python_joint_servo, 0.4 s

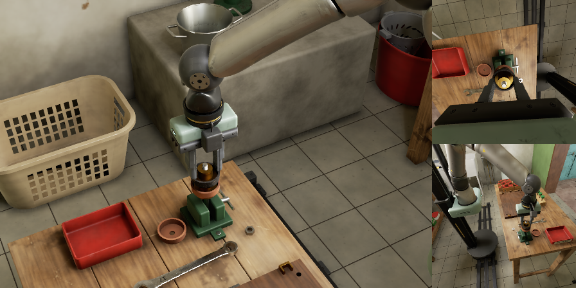R joints 62 35 23 95 -16 54 -120, 422 -388 144, 0 0 -100, -100 5 0, 40. Torso joints 512. Camera 794 378 973, -34 -66 -67, -89 46 0
arm.servo_j([1.087, 0.611, 0.406, 1.659, -0.285, 0.935, -2.099])
arm.gripper.move(0.040)
torso.move(0.512)

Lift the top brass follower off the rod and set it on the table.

arm.gripper.move(0.021)
